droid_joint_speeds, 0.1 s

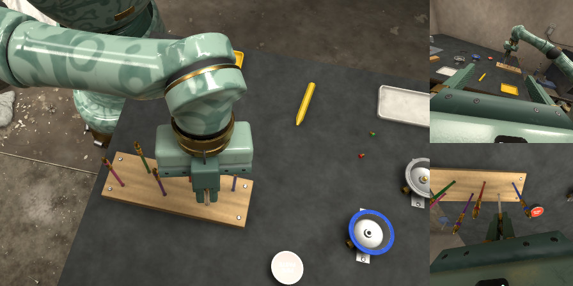R joints 133 12 -101 51 132 -113 109, 735 -156 113, 23 -16 -96, 57 82 0, 7. L joints -47 72 100 141 141 -35 173, 455 259 240, 67 -74 -10, -74 -67 6, 110. Torso joints 104. Camera 860 -239 627, -32 24 -92, 60 80 0

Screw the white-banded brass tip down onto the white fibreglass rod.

[-0.05, -0.54, -0.38, -1.02, 0.66, -0.57, 1.64, 0.95, 0.00, 0.00, 0.01, 0.01, -0.01, 0.00, 0.01, 0.00, 0.000]
